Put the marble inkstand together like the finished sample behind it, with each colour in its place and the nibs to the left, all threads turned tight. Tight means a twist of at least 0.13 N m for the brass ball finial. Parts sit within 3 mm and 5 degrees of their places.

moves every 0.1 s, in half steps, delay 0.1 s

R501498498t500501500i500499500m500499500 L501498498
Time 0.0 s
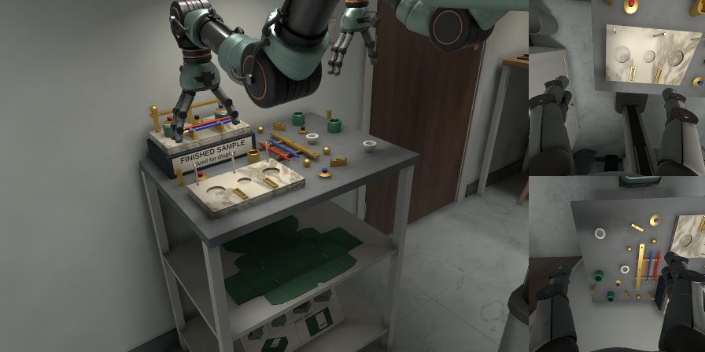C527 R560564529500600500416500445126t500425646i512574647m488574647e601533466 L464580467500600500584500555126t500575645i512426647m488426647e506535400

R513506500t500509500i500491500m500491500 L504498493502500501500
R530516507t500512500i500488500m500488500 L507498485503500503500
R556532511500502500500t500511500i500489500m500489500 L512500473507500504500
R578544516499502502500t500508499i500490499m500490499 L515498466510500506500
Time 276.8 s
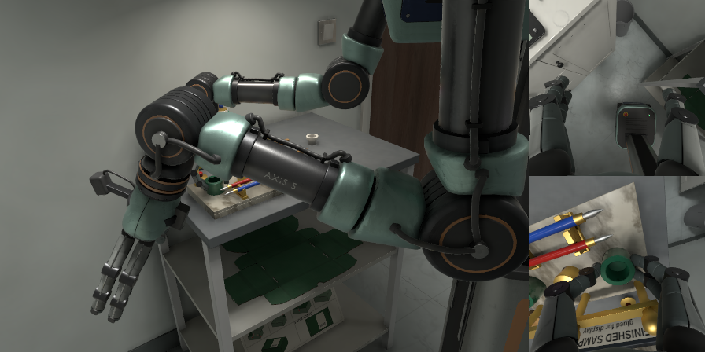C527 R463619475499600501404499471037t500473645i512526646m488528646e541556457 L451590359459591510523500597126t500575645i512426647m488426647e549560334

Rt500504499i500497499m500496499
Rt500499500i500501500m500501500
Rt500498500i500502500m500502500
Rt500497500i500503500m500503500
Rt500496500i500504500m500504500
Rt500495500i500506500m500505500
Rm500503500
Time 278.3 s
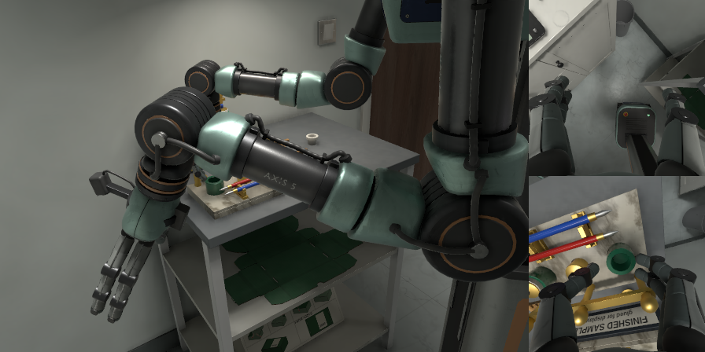C527 R465612477499600501405500468049t500467645i512533646m488533647e543557457 L451590359459591510523500597126t500575645i512426647m488426647e549560334

R562442570500502500500t500499500i500499500m500499500
R570448587498510499500
R577454601498516499500i500501500m500501500
R579472605500520500500
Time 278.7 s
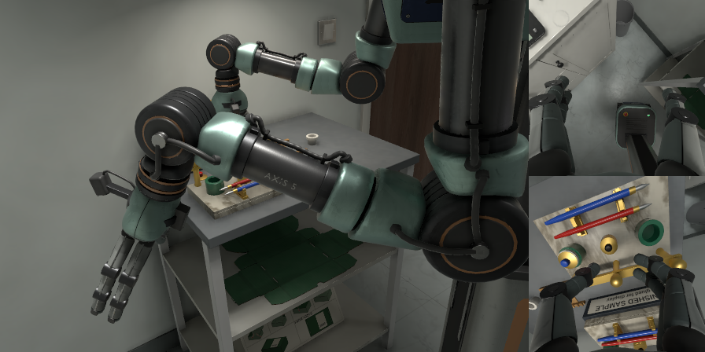C527 R478601491499600501404499471047t500467645i512532646m488531647e553558471 L451590359459591510524500597126t500575645i512426647m488426647e549560334

R579490608500522500500
R582506608498524499500
R583514609498524499500
R586524606500518500500
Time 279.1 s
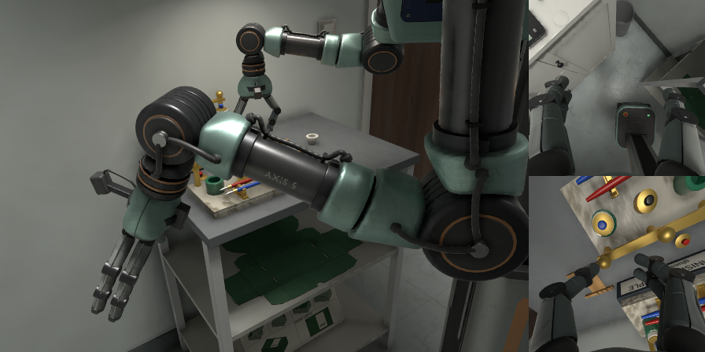C527 R494599513500600500401500486048t500467645i512532646m488532647e570548497 L451590359459591510524500597126t500575645i512426647m488426647e549560334

R590530601500512500500
R594536594500506500500
R595538590
R591540584500502500500
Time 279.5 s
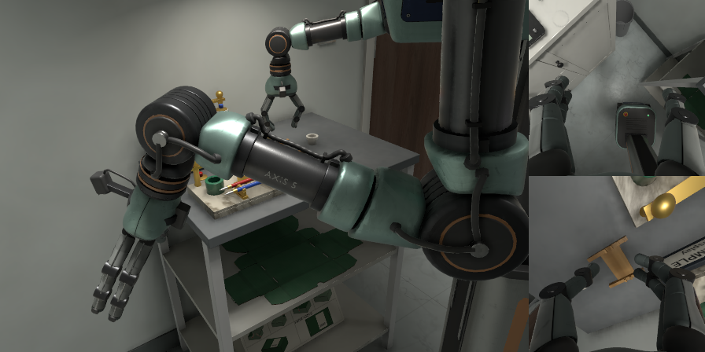C527 R512606534500600500400500494049t500467645i512532646m488532647e586530515 L451590359459591510524500597126t500575645i512426647m488426647e549560334

R590540583
R579538574
R565532560
R549530541
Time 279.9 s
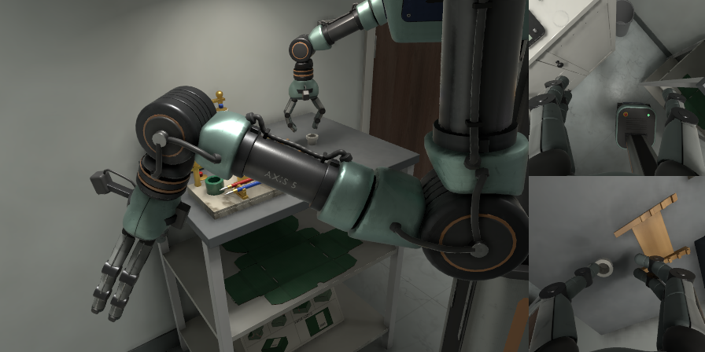C527 R527614549500600500400500495049t500467645i512532646m488532647e591518521 L451590359459591510523500597126t500575645i512426647m488426647e549560334

R533526525
R515516510
hold
hold
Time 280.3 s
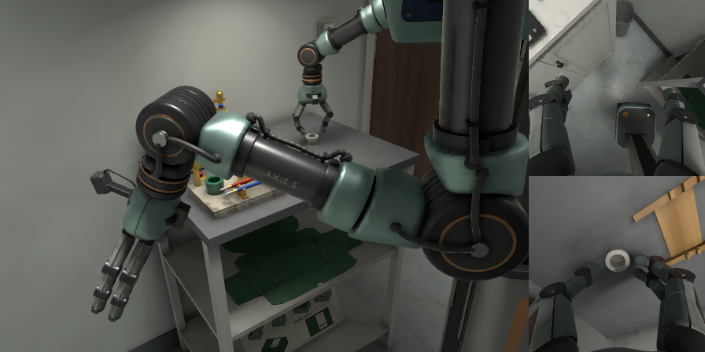C527 R534620556500600500400500495049t500467645i512532646m488532647e592520520 L451590359459591510523500597126t500575645i512426647m488426647e549560334

hold
hold
hold
R503496497
hold
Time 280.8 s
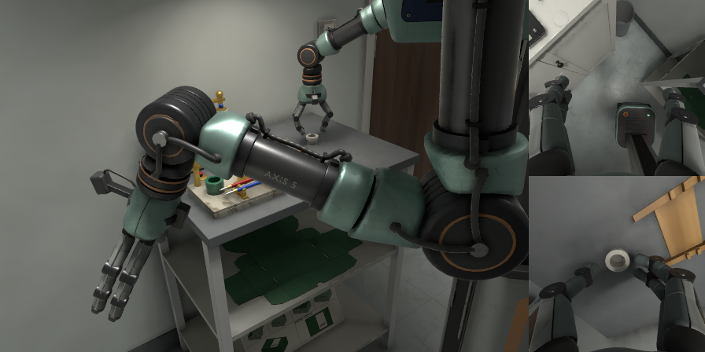C527 R534620556500600500400500495049t500467645i512532646m488532647e592520520 L451590359459591510523500597126t500575645i512426647m488426647e549560334

hold
hold
R500508497
R500520497t500503500i500497500m500497500
R501524496i500498500m500498500
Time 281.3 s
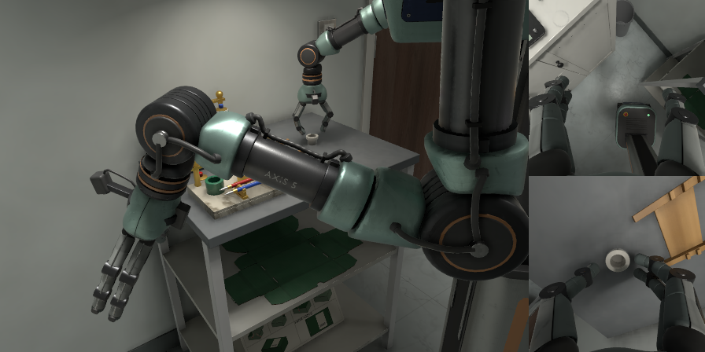C527 R534620556500600500400500495049t500467645i512532646m488532647e592520519 L451590359459591510523500597126t500575645i512426647m488426647e549560334

R501518496i500497500m500497500
R503508497t500505500i500495500m500495500
Rm500495500
R501498498t500505500i500495500m500495500
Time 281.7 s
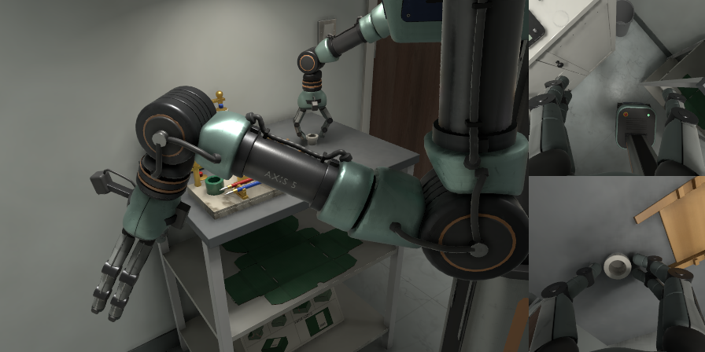C527 R534624555500600500400500495044t500469645i512530646m488530647e591525517 L451590359459591510523500597126t500575645i512426647m488426647e549560334

Rt500505500i500495500m500495500
Rt500505500i500495500m500495500
Rt500499500i500495500m500499500
Rt500503499i500498499m500497499
Rt500508497i500495498m500494498
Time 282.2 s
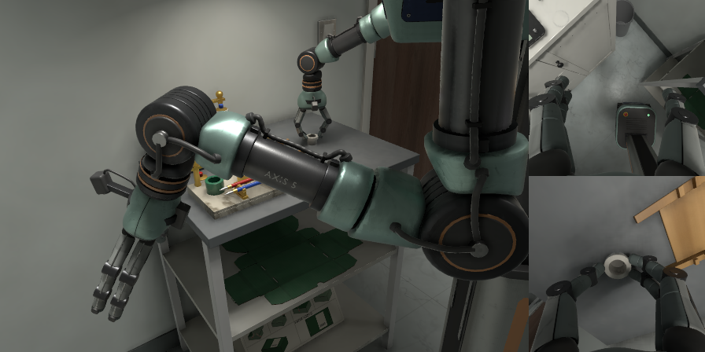C527 R534624555500600500400500495033t500474646i512524647m488524647e590525517 L451590359459591510523500597126t500575645i512426647m488426647e549560334

Rt500513496i500494498m500492498
Ri500493498
Rt500511497
Ri500492498m500492498
hold
R501494496
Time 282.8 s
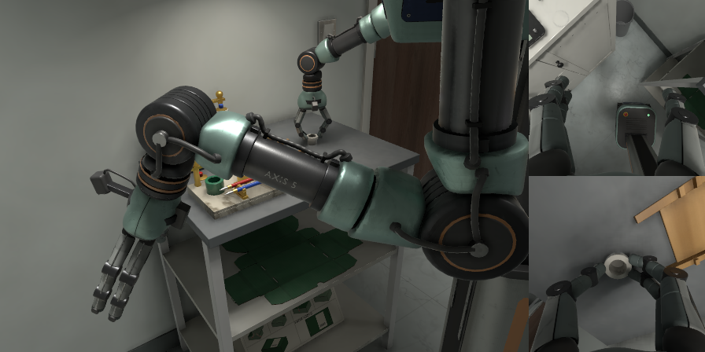C527 R534625555500600500400500495031t500476645i512524646m488523646e590525517 L451590359459591510523500597126t500575645i512426647m488426647e549560334

R500478494
R493458489
R479446475499496502500
R465444455497494503500
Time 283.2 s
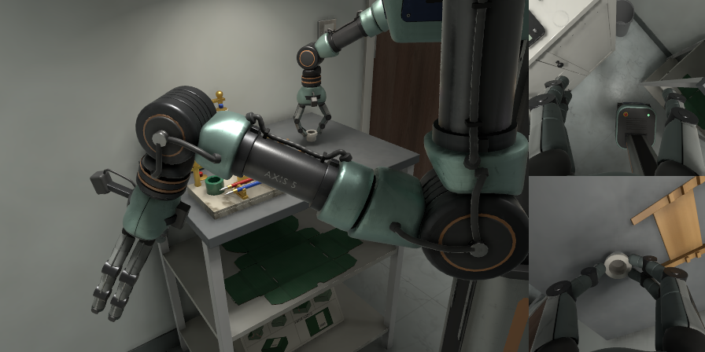C527 R533619554500600500400500495031t500476645i512524646m488523646e592521519 L451590359459591510523500597126t500575645i512426647m488426647e549560334

R449442434497490503500
R437438419496488502500
R430438413496488502500
R424438407495488503500
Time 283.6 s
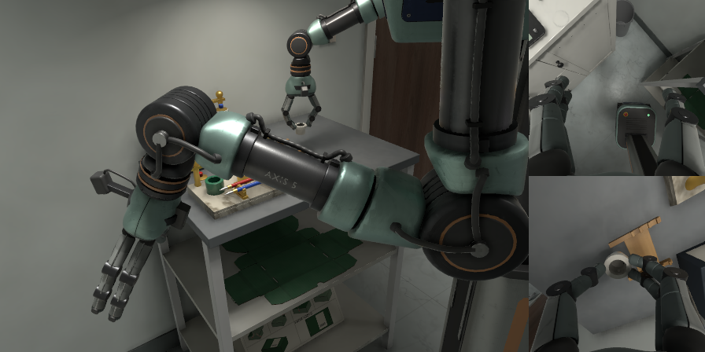C527 R522608540499600498401498487031t500476645i512524646m488523646e592514523 L451590359459591510523500597126t500575645i512426647m488426647e549560334

R426442407495488503500
R425442406495488503500
R422450403496488502500
R420464402496488502500
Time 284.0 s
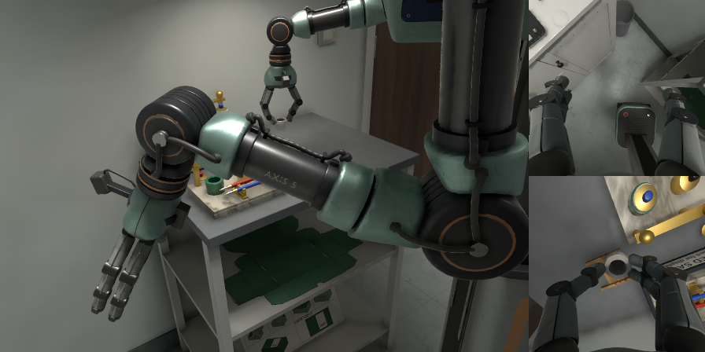C527 R506596522497600495402496479031t500476645i512524646m488523646e588523519 L451590359459591510523500597126t500575645i512426647m488426647e549560334

R420486399496486502500
R422506403496486502500
R419520401495486503500
R416528401495488503500
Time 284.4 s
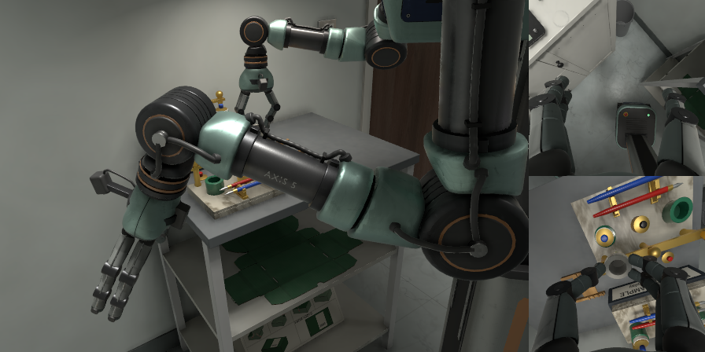C527 R490595502496600491405494470031t500476645i512524646m488523646e573546500 L451590359459591510523500597126t500575645i512426647m488426647e549560334

R414534407496488502500
R416536417496490502500
R423536427497490503500
R435534440497492503500
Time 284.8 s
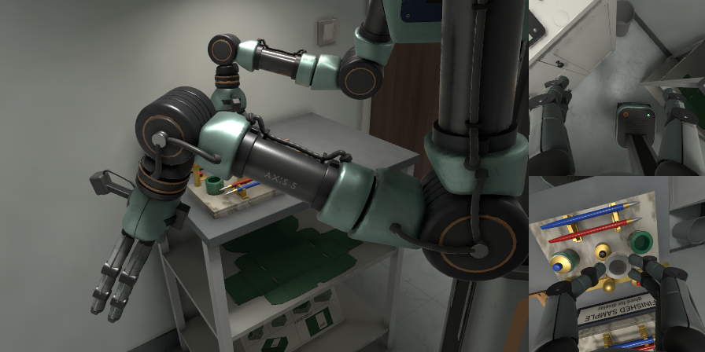C527 R472602484496599487407491463031t500476645i512524646m488523646e553557476 L451590359459591510523500597126t500575645i512426647m488426647e549560334

R455530460499494502500
R472526474
R487516487
R498504496499500502500
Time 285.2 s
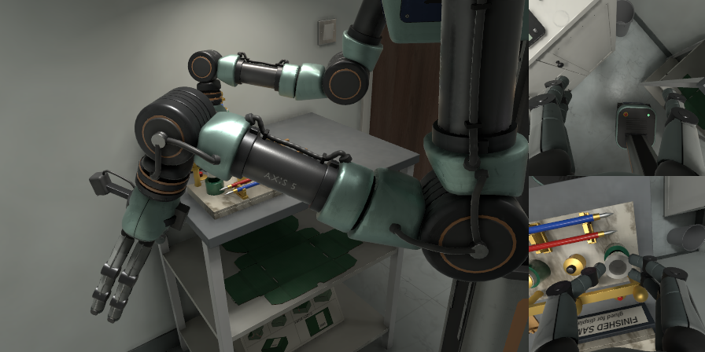C527 R463608476496599487409491460031t500476645i512524646m488523646e543556465 L451590359459591510523500597126t500575645i512426647m488426647e549560334

hold
hold
hold
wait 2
R502500501
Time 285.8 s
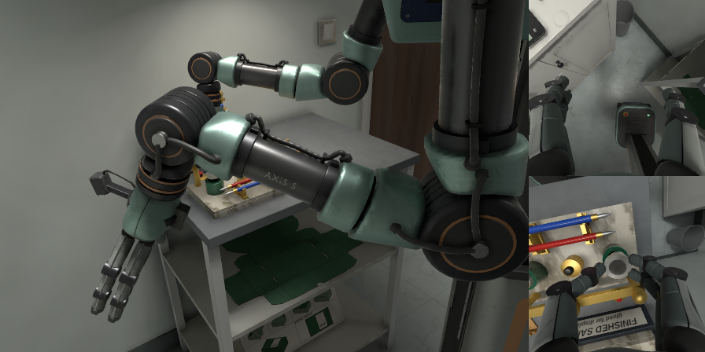C527 R463608476495599486409490460031t500476645i512524646m488523646e543556465 L451590359459591510523500597126t500575645i512426647m488426647e549560334

hold
hold
hold
R503504500503500500500
R503508500506500500500
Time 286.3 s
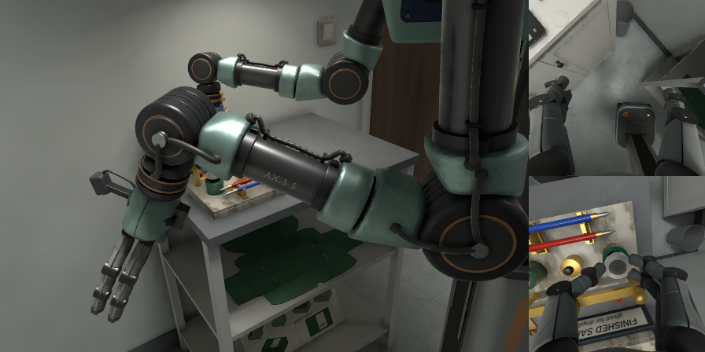C527 R463609477495599486409490460031t500476645i512524646m488523646e543556465 L451590359459591510523500597126t500575645i512426647m488426647e549560334

R503510500
R503504500
R503502503
R503502503504500501500
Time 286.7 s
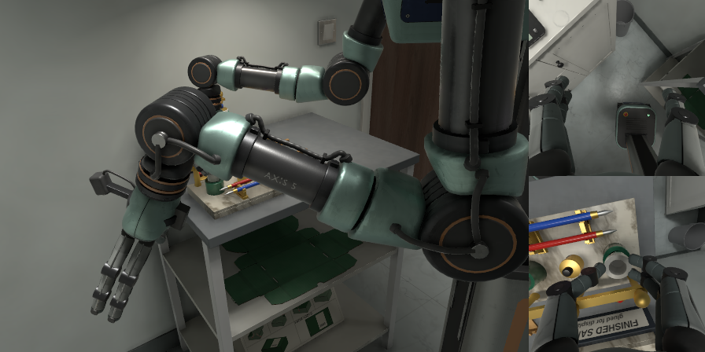C527 R463611477496599488409491459031t500476645i512524646m488523646e543556464 L451590359459591510523500597126t500575645i512426647m488426647e549560334

R501508498513500497500
R501512490521500494500
R499516489519500495500
R499518492513500497500
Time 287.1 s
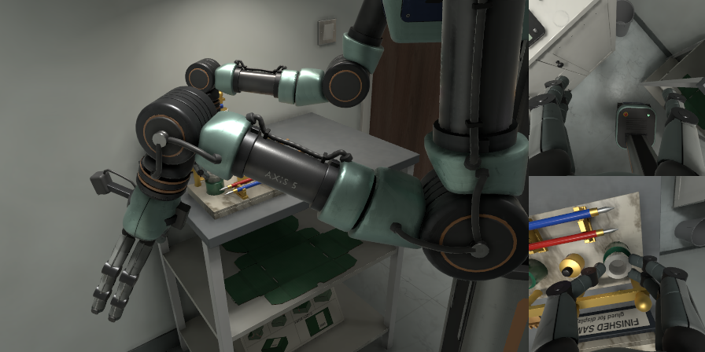C527 R463613476498600498409497459031t500476645i512524646m488523646e542557460 L451590359459591510523500597126t500575645i512426647m488426647e549560334

R503512497506500500500
hold
hold
hold
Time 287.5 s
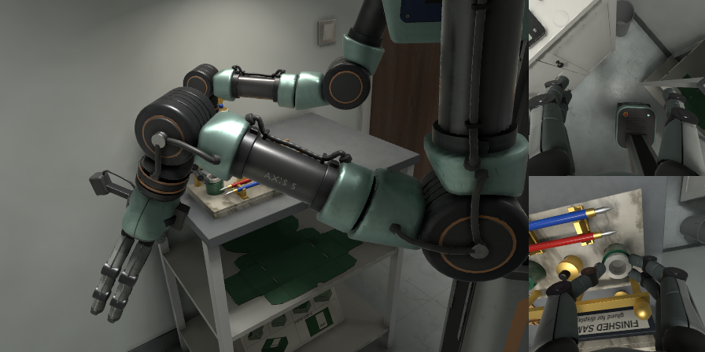C527 R463615476499600502409499459031t500476645i512524646m488523646e542557457 L451590359459591510523500597126t500575645i512426647m488426647e549560334

hold
Rt500505499i500496499m500496499
Rt500501500i500500501m500499500
Rt500499500i500502500m500502500
Rt500497500i500503500m500503500
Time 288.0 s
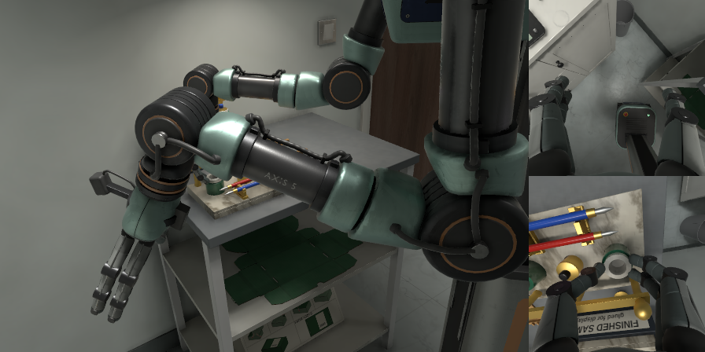C527 R463615476498600502409499459032t500475645i512524647m488523647e542557457 L451590359459591510523500597126t500575645i512426647m488426647e549560334

Rt500496500i500504500m500504500
Rt500496500i500504500m500504500
Rm500504500
Rt500498500
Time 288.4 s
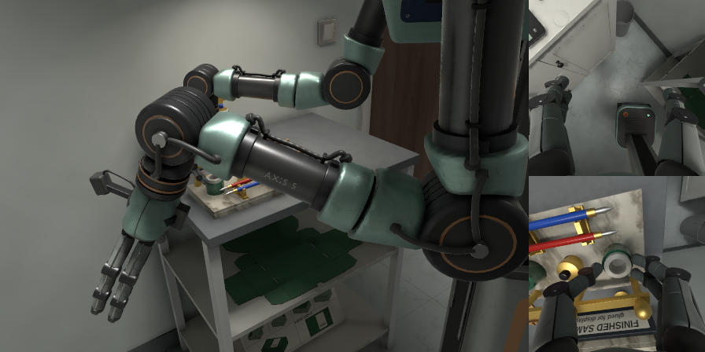C527 R463615476498600501409499459040t500471645i512528647m488528647e542557457 L451590359459591510523500597126t500575645i512426647m488426647e549560334

hold
hold
R504490501
R506472505500498500500
R511452515t500508500i500491500m500491500
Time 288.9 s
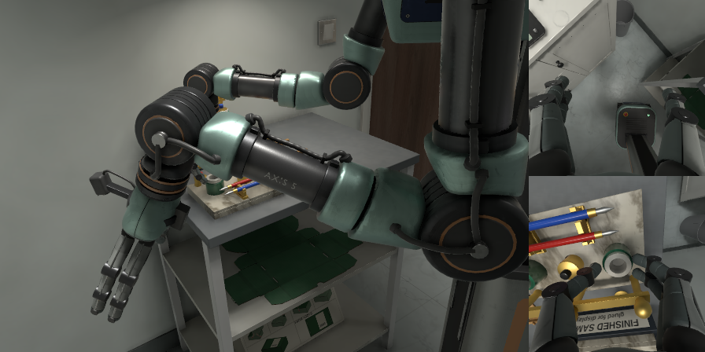C527 R463614476499600501409499459043t500469645i512530647m488530647e542557457 L451590359459591510523500597126t500575645i512426647m488426647e549560334

R514440530500496500500t500502500i500498500m500498500
R510442547498498499500t500506499i500495499m500495499
R499452564498504499500t500505500i500495500m500494500
R482474571498510499500t500505500m500495500
